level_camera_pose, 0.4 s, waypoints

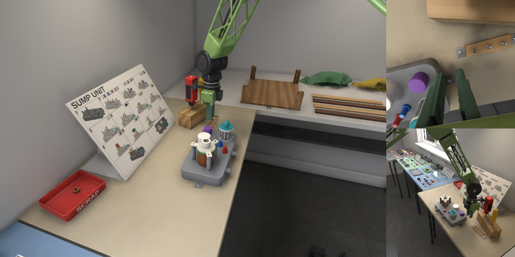R 64 474 829, 0 100 0, 34 0 94, 19. Camera 546, -1 53 85, 100 2 0
R516619457500600500534500594019

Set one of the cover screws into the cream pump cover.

R518629471500600500534500594019
